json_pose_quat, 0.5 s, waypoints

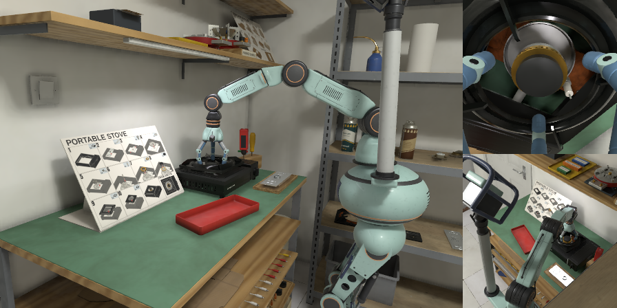R 604 241 115, 1 -1 -100, 100 1 1, 100, tips 0 -59 146, 49 29 148, -51 28 147. Base. Camera -99 1374 443, 46 -86 -22, -88 -48 4
{"arm": {"position": [0.604, 0.241, 0.115], "rotation": [0.005, 0.705, 0.709, -0.001], "gripper": 0.100, "thumb": [0.000, -0.059, 0.146], "index": [0.049, 0.029, 0.148], "middle": [-0.051, 0.028, 0.147]}, "base": [0.000, 0.000, 0.000]}

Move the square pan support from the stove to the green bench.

{"arm": {"position": [0.604, 0.241, 0.138], "rotation": [0.003, 0.705, 0.709, -0.003], "gripper": 0.142, "thumb": [0.000, -0.093, 0.136], "index": [0.092, 0.055, 0.128], "middle": [-0.093, 0.053, 0.128]}}
